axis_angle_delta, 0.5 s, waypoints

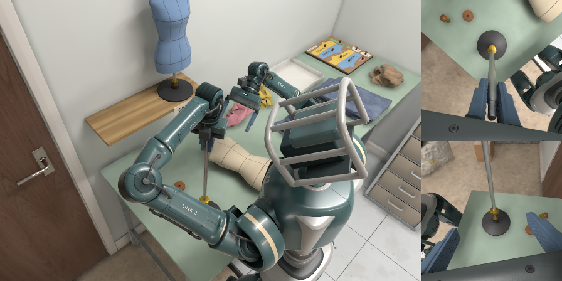R 391 -88 408, -20 74 -64, 94 33 8, 100. L 343 93 451, 0 0 -100, -85 -53 0, 14. Base. Camera -131 559 1201, 47 -48 -74, -68 -73 4

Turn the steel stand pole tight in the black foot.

right position: 0.0 0.0 0.0
left position: 0.1 0.0 -0.2; rotation: 0.00 0.01 -1.00 60.8; gripper: 0.0
base: 0.0 0.0 0.0
